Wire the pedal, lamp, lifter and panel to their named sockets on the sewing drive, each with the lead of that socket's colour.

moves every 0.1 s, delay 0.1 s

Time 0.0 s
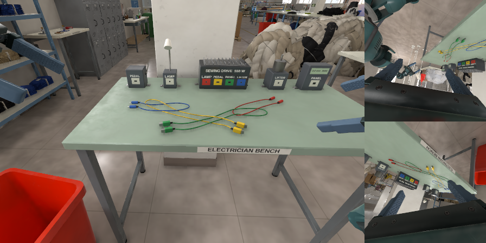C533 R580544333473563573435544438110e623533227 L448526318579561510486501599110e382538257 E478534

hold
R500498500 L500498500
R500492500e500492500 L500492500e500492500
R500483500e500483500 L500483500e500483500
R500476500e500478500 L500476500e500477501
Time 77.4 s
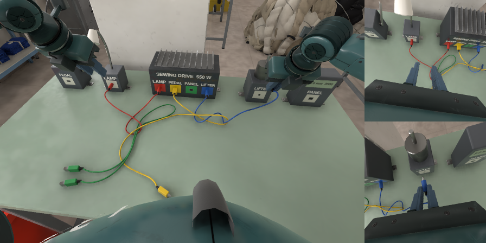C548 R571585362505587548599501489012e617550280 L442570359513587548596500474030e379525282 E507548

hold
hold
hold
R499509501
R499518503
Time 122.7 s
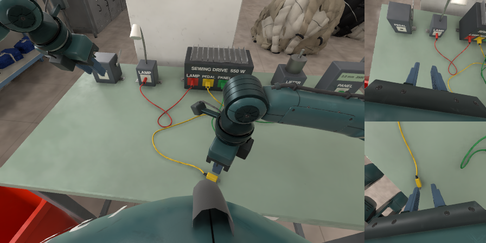C548 R524604304500600500547500588030e598557294 L442570359513587548597500474030e380544286 E507548

R498512492
hold
hold
hold
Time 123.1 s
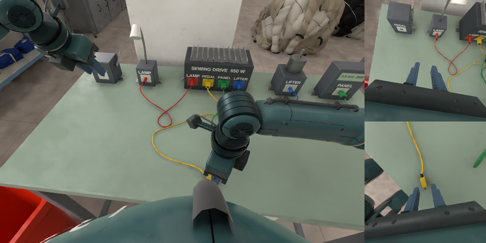C548 R524607302500600500547500588030e598559294 L442570359513587548597500474030e380544286 E507548

hold
R502506498
R502512496
R502514497500499500500
R501512499
R500509500
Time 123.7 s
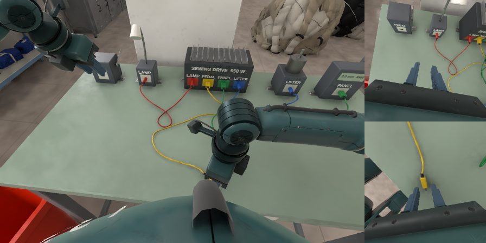C548 R524611301500600500546500589030e599561292 L442570359513587548597500474030e380544286 E507548

R500506500
R500503500
hold
hold
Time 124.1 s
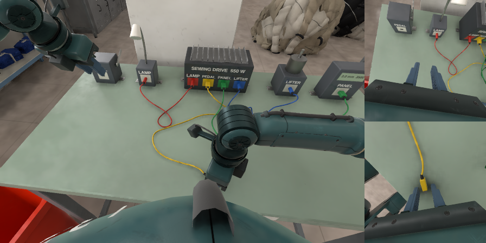C548 R524614301500600500546500589030e599562292 L442570359513587548597500474030e380544286 E507548

R500500500500500500470
hold
hold
hold
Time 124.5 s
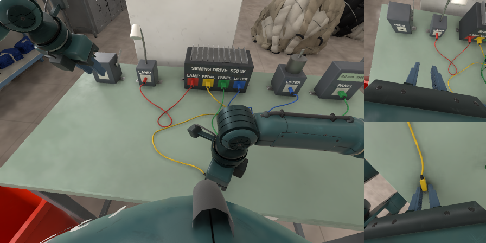C548 R524614301500600500546500589012e599562292 L442570359513587548597500474030e380544286 E507548

hold
hold
R500498500 L501500500500501500500
R499486501501499500500 L506498500499504497500
R499472503504496499500 L513497499498508494500
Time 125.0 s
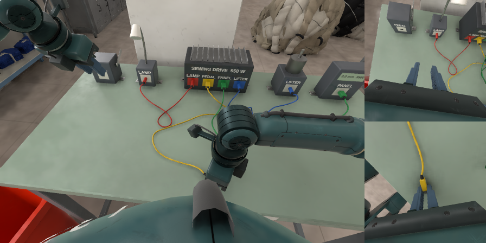C548 R524613301500600500546500589011e599561292 L443570359514587548596500473030e380544286 E507548

R496461510510489496500 L519497498497511491500
R492456519515482494500 L524496497496514489500
R485458528519478493500 L525495497495515488500
R480464536520477495500 L525496496494515488500
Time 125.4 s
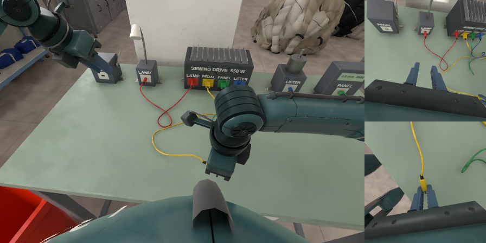C548 R522596306504599517528483594011e593550299 L451568358533586540589485457030e381545288 E507548

R476471541520477497500e485474510 L525496496494515488500
R473475544521477499500e488477507 L525496495493515489500
R471478545521477501500 L525497494492515490500e511505514
R470481544520477502500 L524497493492515490500e512504514
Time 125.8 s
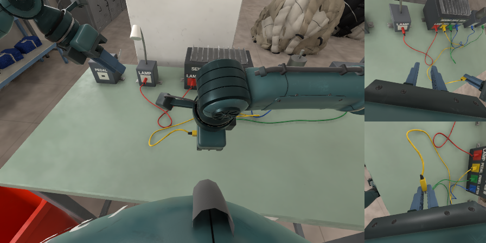C548 R511583324498589546496454589011e587539302 L462566356554581522574466442030e385547293 E507548

R472482541519479504500 L524496493492514490500e514505514
R475487535516482505500 L523500492491514491500e517508517
R481491527512486505500 L523500493490515492500
R487495519508491503500 L523500492490515492500
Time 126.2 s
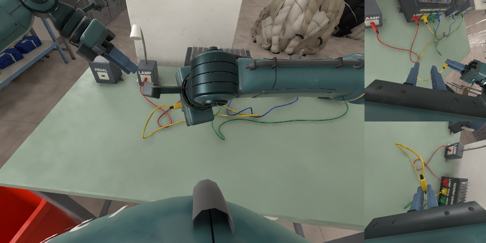C548 R500577340479575563475434570011e587539302 L472566353567574499555449434030e392550299 E507548

R493497510504495502500 L522501490490515492500
L521503489489514493500
L522506488490513495500
L524509487492510496500
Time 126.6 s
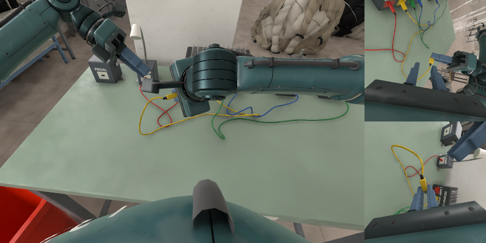C548 R498576344473571565472429565011e588540302 L481566349572564473534434433030e401554306 E507548

L520511488496506498500
L515510490
L508507494500500500500
hold
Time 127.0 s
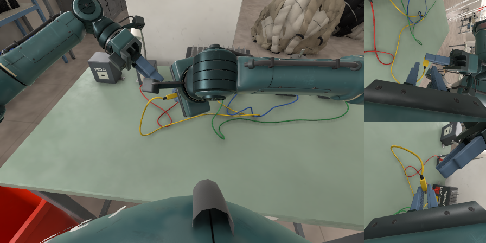C548 R498576344473571565472429565011e588540302 L489570344571561464527429435030e404557307 E507548

hold
hold
L503503497
L507507494
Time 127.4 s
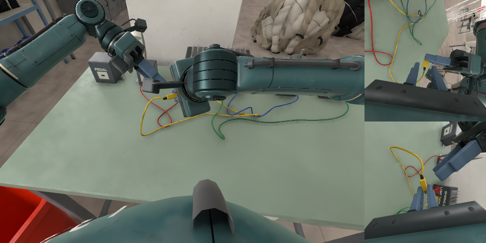C548 R498576344473571565472429565011e588540302 L489571344571561464527429435030e404558307 E507548

L509510492
L509510492
L507509493500500499500
L506507494
